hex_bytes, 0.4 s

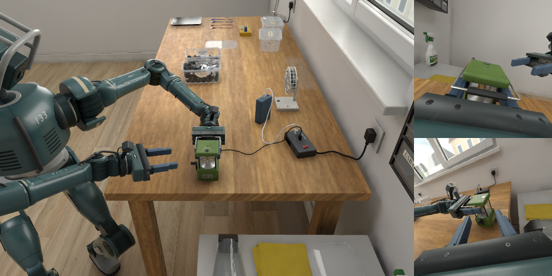R -131 636 752, 91 18 37, 36 10 -93, 54. L -20 672 808, -4 4 -100, -100 0 4, 57. Camera 761, -2 60 80, 100 3 0

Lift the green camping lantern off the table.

7FF8048067FD8067FA25C8408017FD80080080091F
